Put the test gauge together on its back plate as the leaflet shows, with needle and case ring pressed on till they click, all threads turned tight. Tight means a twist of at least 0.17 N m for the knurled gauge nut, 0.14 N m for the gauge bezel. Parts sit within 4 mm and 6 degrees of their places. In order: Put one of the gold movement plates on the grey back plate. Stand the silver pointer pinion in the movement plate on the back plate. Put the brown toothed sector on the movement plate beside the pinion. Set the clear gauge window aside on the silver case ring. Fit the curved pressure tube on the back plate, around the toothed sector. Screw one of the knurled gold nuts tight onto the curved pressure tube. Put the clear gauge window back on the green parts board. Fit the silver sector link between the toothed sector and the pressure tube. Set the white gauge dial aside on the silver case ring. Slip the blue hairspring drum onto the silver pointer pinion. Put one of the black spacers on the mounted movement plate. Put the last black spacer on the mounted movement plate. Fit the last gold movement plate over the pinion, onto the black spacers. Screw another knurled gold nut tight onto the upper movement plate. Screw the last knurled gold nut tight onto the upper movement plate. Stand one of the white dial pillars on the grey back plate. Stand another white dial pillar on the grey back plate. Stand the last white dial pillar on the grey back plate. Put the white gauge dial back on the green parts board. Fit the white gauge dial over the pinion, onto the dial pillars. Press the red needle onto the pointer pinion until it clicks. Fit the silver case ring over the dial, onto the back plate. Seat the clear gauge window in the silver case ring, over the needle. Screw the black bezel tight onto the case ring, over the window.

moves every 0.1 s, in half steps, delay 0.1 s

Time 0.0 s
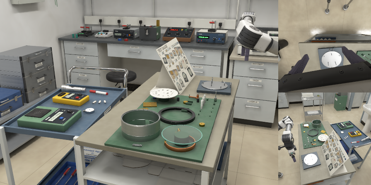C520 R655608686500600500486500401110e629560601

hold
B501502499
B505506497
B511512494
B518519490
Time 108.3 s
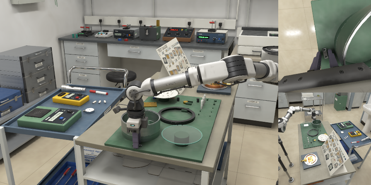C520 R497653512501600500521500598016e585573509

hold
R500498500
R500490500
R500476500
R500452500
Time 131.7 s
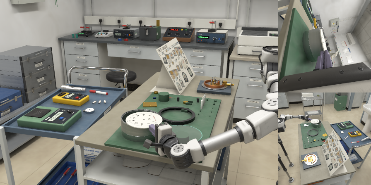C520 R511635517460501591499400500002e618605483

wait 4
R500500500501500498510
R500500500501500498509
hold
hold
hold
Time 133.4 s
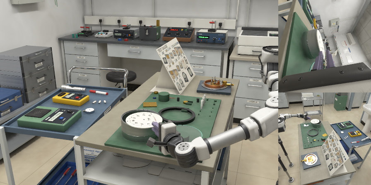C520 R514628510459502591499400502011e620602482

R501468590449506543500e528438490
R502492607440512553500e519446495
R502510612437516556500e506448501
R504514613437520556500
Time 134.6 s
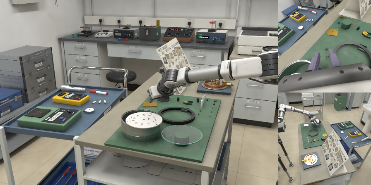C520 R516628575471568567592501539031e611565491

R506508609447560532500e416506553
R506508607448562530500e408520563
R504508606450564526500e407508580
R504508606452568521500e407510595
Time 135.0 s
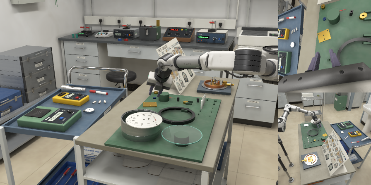C520 R517630597479585549595529490031e594564503

R504506606454572517500e409506611
R506506607456572512500
R506504607457574508500
R506506607459576504500
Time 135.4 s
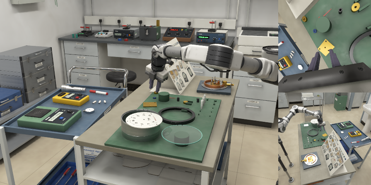C520 R518631620490596527572526436031e576565525

R505514605463576499500
R508528599467572495500
R505544574476554494500
R503556543486530496500
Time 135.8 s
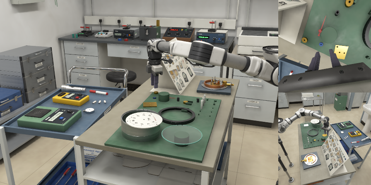C520 R520635641500600505529505404031e564568556

R500546515496512500500
hold
R500504500
R500500500500500500500
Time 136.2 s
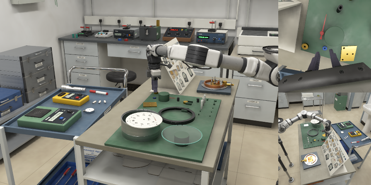C520 R520643644501600501520501402031e562573565

hold
hold
hold
R500514500
R498530499
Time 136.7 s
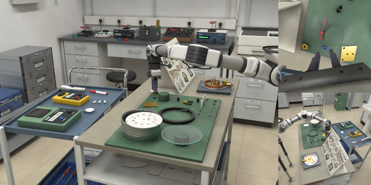C520 R520643644501600501520501402031e562573565

R498540499498502499500
R499538502
R500532500
R500524500
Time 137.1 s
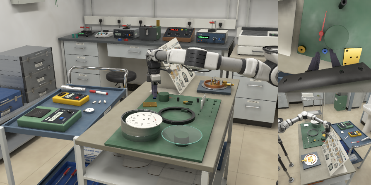C520 R520650644501600500519500402031e561576566

R500512500
R500504500
hold
R500500500500500500469
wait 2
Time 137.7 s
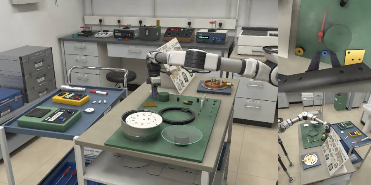C520 R520653644501600500519500402031e561578566

hold
hold
hold
R500494500
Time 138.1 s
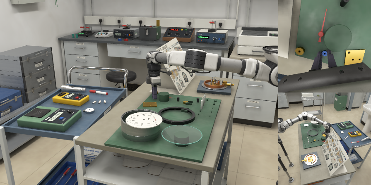C520 R520653644501600500519500402018e561578566

R500486500
R500466500
R500442500
R506424501
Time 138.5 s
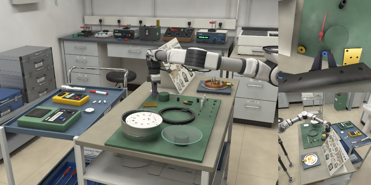C520 R520648644501600500519500402018e561576565

R518416503
R543426512
R571448522
R593472527498498499500
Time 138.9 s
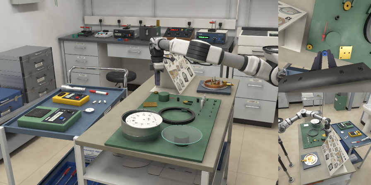C520 R526632646501600500519500402018e563568564

R603484529e503494493
R604490531500498500500
R603492533
R603490538500498500500e497506516
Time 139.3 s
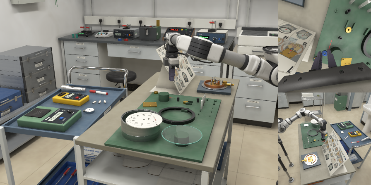C520 R546629652500600500521500402018e565565564

R603492540e494514528
R599492543501498498500
R598490546
R598490551500498500500
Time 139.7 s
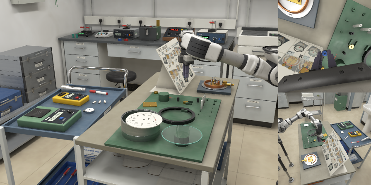C520 R567627660500600500522500402018e564565569

R597492553500498500500e503512564
R596492554e503522569
R593492557501498498500
R592490559
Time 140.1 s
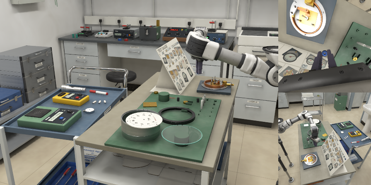C520 R588625672500600500523500403018e566566582

R592490559500498500500
R591500556
R586516554502498501500
R566534544
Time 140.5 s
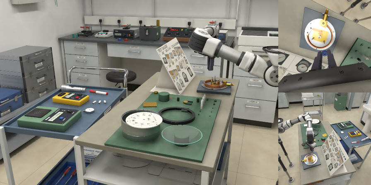C520 R607624684500600500524500403018e571564599

R537550525
R513546510
R504526502
hold
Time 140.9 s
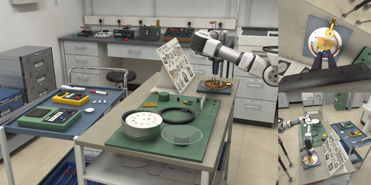C520 R614632688500600500525500403018e574568608

hold
hold
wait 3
R500502500
R501504498
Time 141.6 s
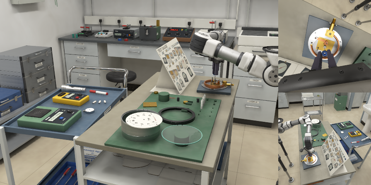C520 R614633688500600500525500403018e574568608

R503508499
R500510500
R500512500499500497500
R500512500
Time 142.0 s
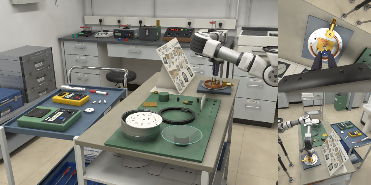C520 R614635688500600500525500403018e573569608

R500512500500500500500
R500512500
R500512500
R500510500
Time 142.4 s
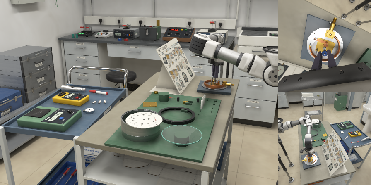C520 R614637688501600500525500403018e573570608

R500510500
R500510500
R500512500
R500512500
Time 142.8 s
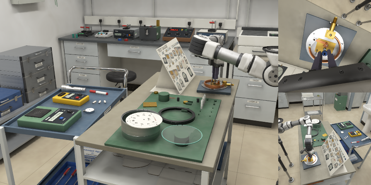C520 R614640688501600500525500403018e573571608

R500512500
R500510500
R500510500
R500512500
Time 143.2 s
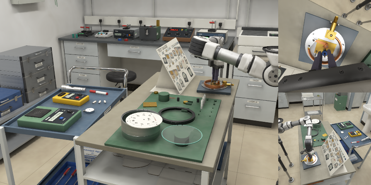C520 R614642688501600500525500403018e573572608

R500512500
R500512500
R500508500
hold
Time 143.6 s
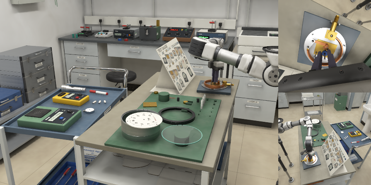C520 R614644688501600500525500403018e572573609

hold
R500500500500500500510
R500500500500500500507
hold
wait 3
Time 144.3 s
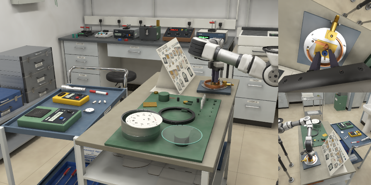C520 R614645688501600500525500403025e572574609

R500496500
R500474500
R497450497
R487432479500498500500
R474430459
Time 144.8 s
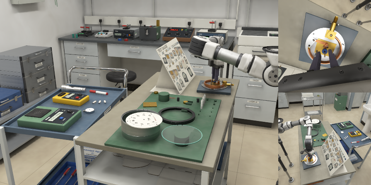C520 R614639688501600500525500403025e573571608

R461454433500496500500
R450484418500494500500
R445504409498494499500
R444508408498494499500
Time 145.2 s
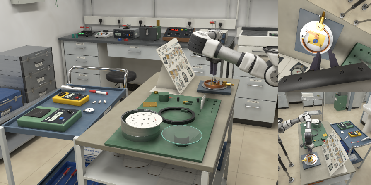C520 R607630676500600501527501404025e568566593

R445508409
R445506409500496500500
R444508407500494500500
R444508407498494499500
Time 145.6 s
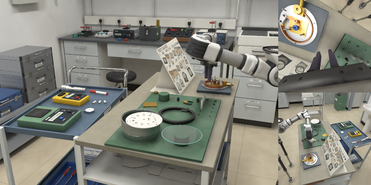C520 R595631657501600501531501405025e564566572

R445508409497494501500
R446510412497494501500
R451530420500494500500
R459552433500496500500
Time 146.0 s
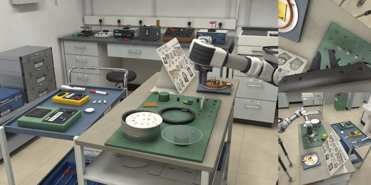C520 R584633638500600501535500406025e565568549

R472562458
R488556482
R498534495
hold
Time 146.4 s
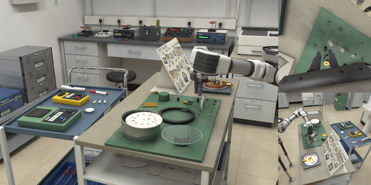C520 R578644628501600501536500407025e567574539

R500502500
hold
hold
hold
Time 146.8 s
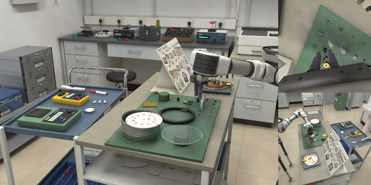C520 R578646628500600501536500407025e567575539

hold
R500508500
R501516498
R503522499
R500520500
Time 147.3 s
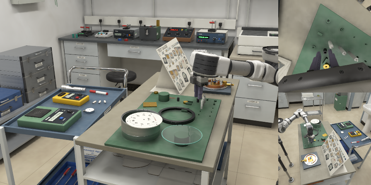C520 R578648628501600501536500407025e566575539

R500512500
hold
R500500500
R500500500500500500475
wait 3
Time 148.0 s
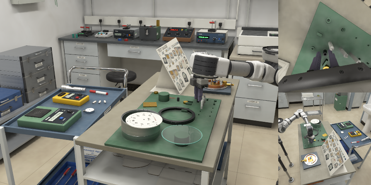C520 R578650628501600501536500407025e566577539

hold
hold
hold
hold
R500494500
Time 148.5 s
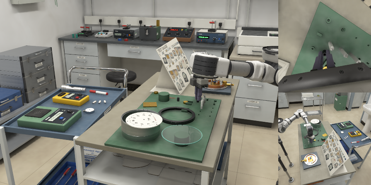C520 R578650628501600501536500407012e566577539

R500486500
R500468500
R500444500
R505426509
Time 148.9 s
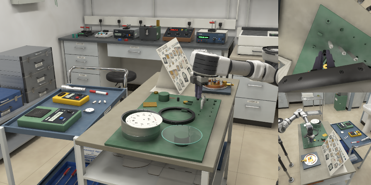C520 R578645628500600501536500407012e566575539

R514422523498498499500
R527436549498496499500
R538460573500494500500
R548480590500494500500
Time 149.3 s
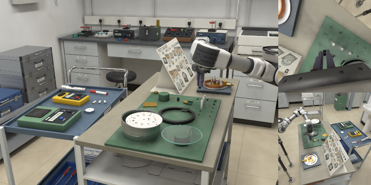C520 R582631635501600500538500408012e567567544

R552490596500494500500
R552494596503494499500
R553494595503494499500
R551494594502492501500e499520608
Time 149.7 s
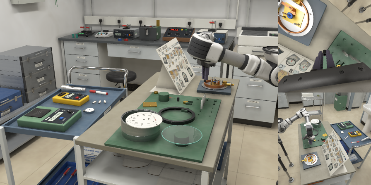C520 R592629654501600500542500409012e565564566

R552494596500492500500e505526611
R552500596500494500500e515516607
R551506594502494501500e526506602
R542520575
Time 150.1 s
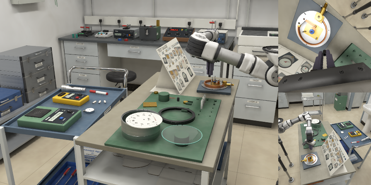C520 R603628674501600499547499412012e567567589

R524540545502496501500
R509540519
R502522505
hold
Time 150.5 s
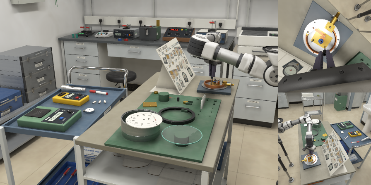C520 R608635683500600500549500413012e570570601

hold
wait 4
R500502500
R501508498
R501512498
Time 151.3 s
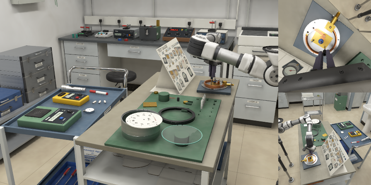C520 R608635683500600500549500413012e570570601

R500512500
R500510500
R500510500
R500512500
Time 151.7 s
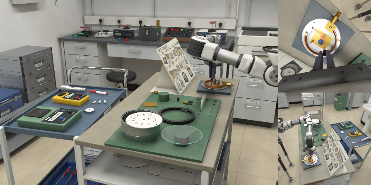C520 R608638683500600500549500413012e569571601

R500512500
R500512500
R500510500
R500512500
